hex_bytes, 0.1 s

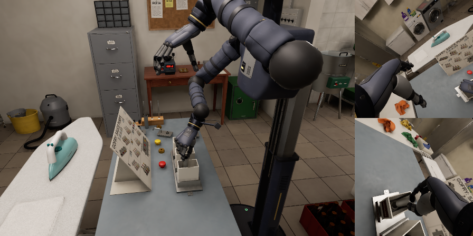R 25 646 859, -12 99 -1, -61 -8 -79, 12, tips 15 27 124, 16 64 125, 6 45 63, -10 43 56, -22 42 51. L -4 196 712, 0 100 0, 99 0 11, 96, tips 15 12 123, 21 -106 124, 4 -106 125, -13 -107 122, -28 -104 102. Base. Camera 807, -1 46 89, 100 2 0

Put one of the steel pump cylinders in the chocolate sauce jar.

8177ED8647DB7E6802FFF800800800800800800800800800800800800800800800800800800800800800000800800800800800800800800800800800800800800800800800800
